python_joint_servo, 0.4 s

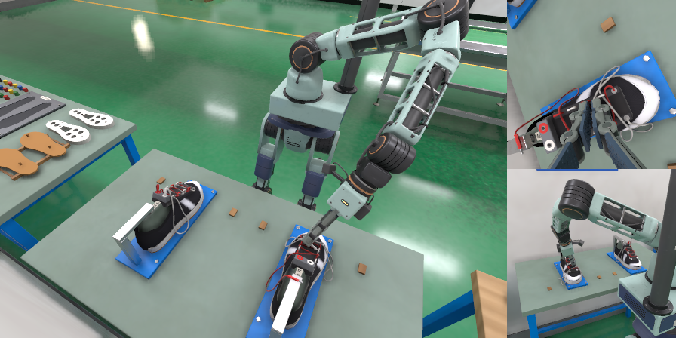R joints -80 63 -61 104 39 35 113, 527 202 123, 38 -33 -86, -88 16 -45, 4. Torso joints 432. Base. Camera 892 206 698, -64 -30 -71, -44 90 2
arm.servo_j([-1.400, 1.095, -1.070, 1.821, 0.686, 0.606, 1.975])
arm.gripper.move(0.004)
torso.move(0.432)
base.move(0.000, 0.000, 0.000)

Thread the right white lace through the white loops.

arm.servo_j([-1.368, 1.019, -0.986, 1.869, 0.699, 0.456, 1.824])
arm.gripper.move(0.000)
